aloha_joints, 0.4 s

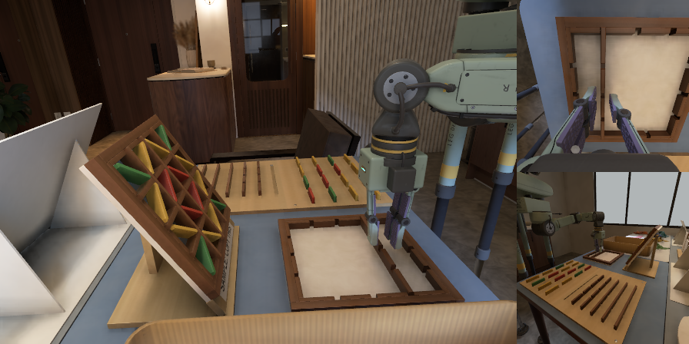R joints -85 100 82 126 78 91 66, 584 135 48, 0 1 -100, 95 -31 0, 21. Torso joints 588. Base. Camera 915 489 354, -28 -88 -38, -94 33 -5
[-1.478, 1.738, 1.436, 2.200, 1.360, 1.583, 1.151, 0.18, 0.588, 0.000, 0.000, 0.000]

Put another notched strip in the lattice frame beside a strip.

[-1.326, 1.791, 1.396, 2.198, 1.292, 1.584, 0.992, 0.18, 0.588, 0.000, 0.000, 0.000]
